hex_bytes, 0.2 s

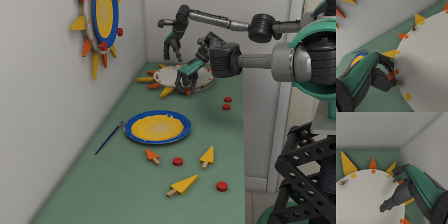R 11 521 1539, 11 98 -16, -51 20 84, 96, tips 16 -12 123, 24 106 124, 6 106 126, -10 40 66, -22 39 60. L 64 582 1328, -1 100 -2, 97 1 26, 23, tips 11 -28 124, 25 -65 125, 7 -66 125, -10 -43 56, -22 -42 51. Base. Camera 603, -1 46 89, 100 3 0

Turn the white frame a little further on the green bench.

89582B7FD8097AE673009800800800800800800800800800800800800800800800800800800800800800EBF800800800800800800800800800800800800800800800800800800
